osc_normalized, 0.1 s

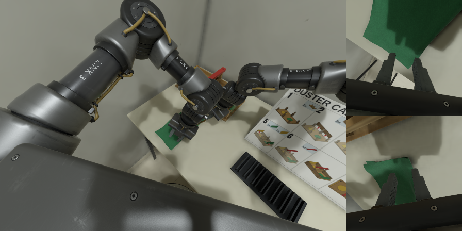R 530 -43 54, 11 33 -94, -58 -75 -33, 28. L 374 76 51, -12 31 -94, -24 -93 -27, 32. Head 15 55. Camera 120 19 592, 56 15 -82, 26 -97 0

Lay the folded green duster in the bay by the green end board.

[-0.012, 0.007, 0.004, -0.009, 0.016, -0.047, 0.43, 0.037, 0.009, -0.004, -0.027, -0.003, 0.110, 0.36, 0.000, 0.000]
